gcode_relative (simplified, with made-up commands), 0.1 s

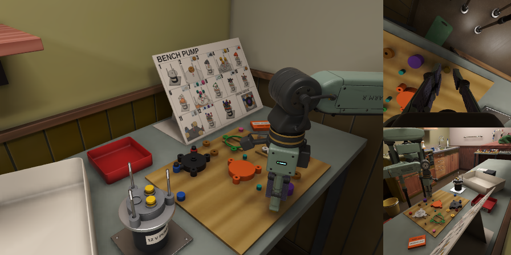R 542 32 826, 0 0 -100, -74 67 0, 27. Base. Camera 200 349 1237, 83 -31 -47, -36 -93 -2

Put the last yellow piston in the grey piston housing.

G91 G1 X0.1 Y0.0 Z-3.1
